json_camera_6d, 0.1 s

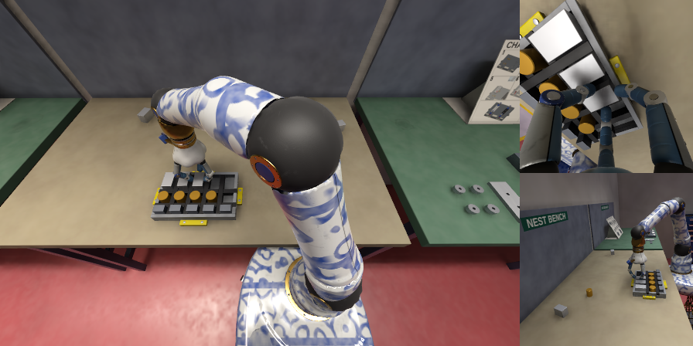R -195 4 611, -2 58 81, 85 -41 32, 34, tips 0 -27 146, 20 11 145, -23 13 146. Base. Head 0 55. Camera 1416, 0 -57 -82
{"arm": {"position": [-0.195, 0.004, 0.611], "rotation": [-0.522, -0.699, 0.489, 0.853, -0.413, 0.319], "gripper": 0.034, "thumb": [0.000, -0.027, 0.146], "index": [0.020, 0.011, 0.145], "middle": [-0.023, 0.013, 0.146]}, "base": [0.000, 0.000, 0.000], "head": [0.001, 0.961]}

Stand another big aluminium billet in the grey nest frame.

{"arm": {"position": [-0.196, 0.002, 0.608], "rotation": [-0.522, -0.699, 0.489, 0.853, -0.413, 0.320], "gripper": 0.033, "thumb": [0.000, -0.026, 0.146], "index": [0.020, 0.011, 0.145], "middle": [-0.023, 0.012, 0.146]}, "base": [0.000, 0.000, 0.000], "head": [-0.002, 0.960]}
